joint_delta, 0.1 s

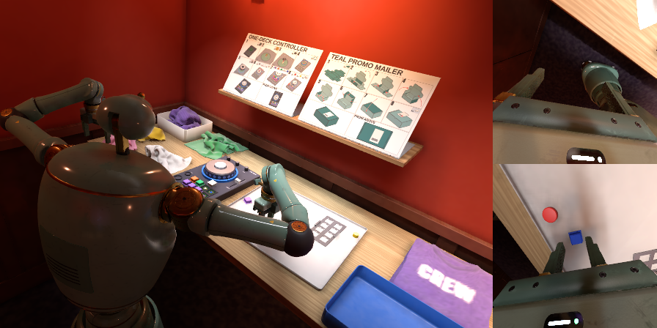R joints 125 87 -108 126 -124 112 -67, 385 -394 70, 0 1 -100, 93 -36 0, 40. L joints 169 83 -130 122 164 -140 94, 366 399 199, 0 1 -100, 0 -100 -1, 110. Torso joints 230. Base. Camera -504 -637 826, 81 32 -49, 42 -90 11

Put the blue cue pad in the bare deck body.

R487508493496488486492500 L500500500500500500501500 B500500500
